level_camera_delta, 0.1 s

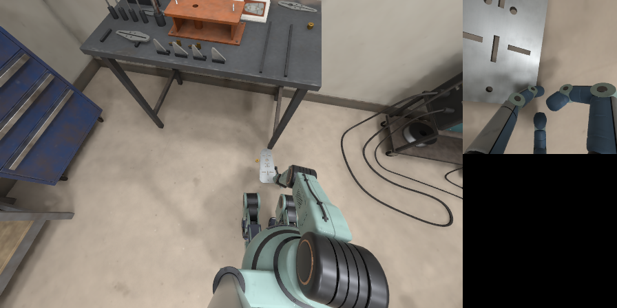R 374 1225 270, 18 95 26, 96 -10 -27, 9, tips 0 0 147, 17 9 108, -16 10 108. Base. Camera 1242, 0 93 37, 100 0 0

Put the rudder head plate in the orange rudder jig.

R493501498500500500501t500500500i500500500m500500500
